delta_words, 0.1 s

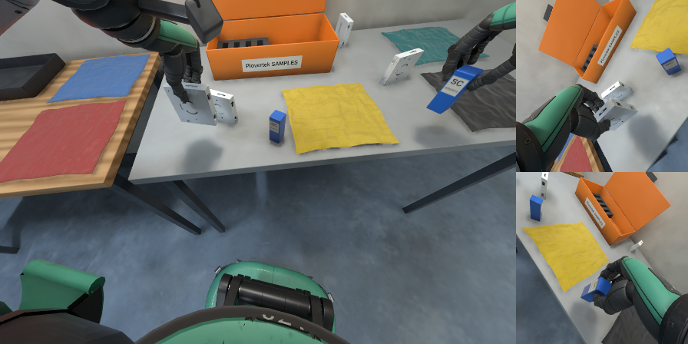R 371 205 312, 1 100 -1, -50 1 87, 25, tips 15 28 124, 20 68 125, 4 70 125, -12 64 122, -28 66 109. L -150 200 307, -25 97 6, -26 -1 -97, 16, tips 16 -34 124, 21 -64 125, 4 -64 124, -12 -63 122, -28 -62 109. Base. Head 12 44. Camera 359, -5 86 51, 100 6 0

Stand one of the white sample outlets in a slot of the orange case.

R left 7 up 27 near 6 cw 6 close 15t501514496i500490498m500495499r500500500l500501500 L right 2 up 26 away 12 cw 6 close 15t500487496i499508497m500502499r500502500l500500500
